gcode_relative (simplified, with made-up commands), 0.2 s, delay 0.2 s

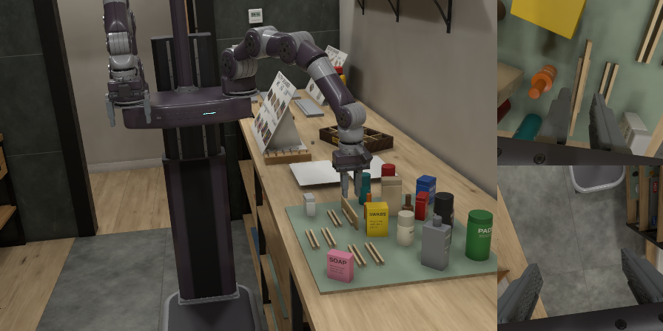R 307 -166 316, 0 0 -100, 0 100 0, 94. L 513 443 100, 0 0 -100, -1 -100 0, 26. Base. Camera 1865 36 705, -94 8 -34, 11 99 -7

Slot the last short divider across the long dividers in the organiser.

T2 G91 G1 X0.5 Y-0.1 Z-15.9
